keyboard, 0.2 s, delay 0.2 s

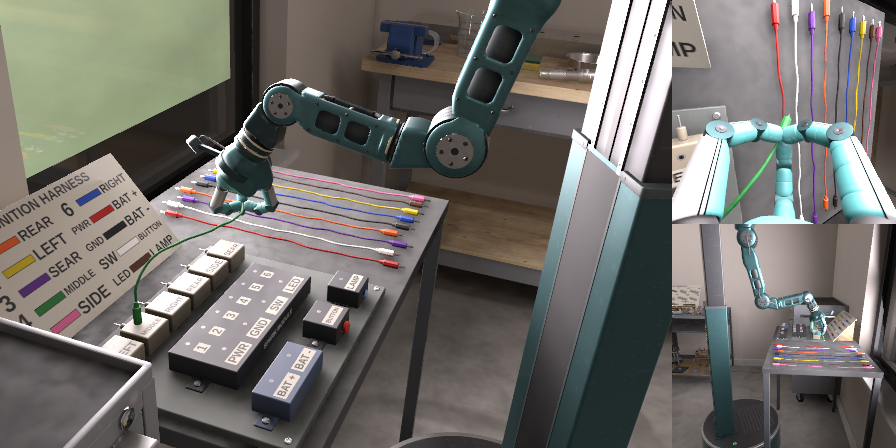R -135 528 1071, -10 86 50, 77 -25 59, 1, tips 0 -10 137, 5 3 137, -9 5 137. Base. Camera 1397, 3 46 89, 100 -6 0

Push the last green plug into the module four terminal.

> d3 r13 s47 k9 e4 x1 thumb 0 2 -1 index -3 -1 -3 middle 3 -2 -3
